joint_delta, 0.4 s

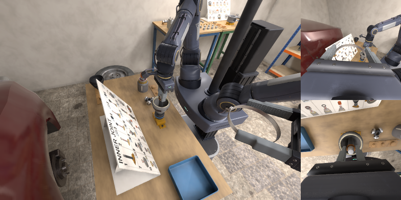R joints -54 38 -9 88 -8 69 45, 369 93 190, 0 0 -100, 8 -100 0, 29. L joints -47 -27 -78 79 37 94 -88, 328 435 438, 59 -79 -17, -80 -60 0, 92. Torso joints 406. Base. Camera 574 539 656, -22 -67 -71, -96 28 4

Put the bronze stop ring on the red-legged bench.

R482535510377509593514492 L498500498499500500500488 B500500500
